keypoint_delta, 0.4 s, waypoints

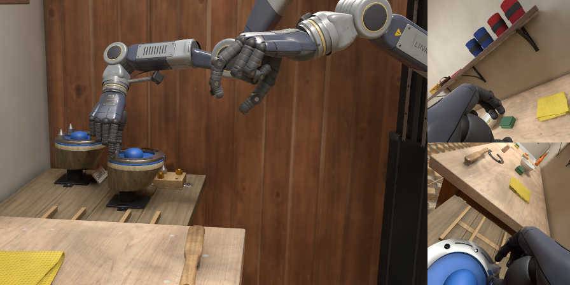R -231 357 1411, 0 100 1, -13 0 -99, 13, tips 15 27 124, 15 67 126, 6 43 74, -10 40 66, -22 39 60. L 31 141 898, -48 87 -13, 82 50 29, 36, tips 15 -21 125, 24 -72 125, 6 -72 125, -10 -40 66, -21 -39 59. Base. Camera 501, 0 23 97, 100 -2 0

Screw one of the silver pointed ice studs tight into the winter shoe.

R500500502485500492516499505t500500500i500501500m500500500r500500500l500500500 L500500500496498499503502501t500500500i500500500m500500500r500500499l500500500 B500500500
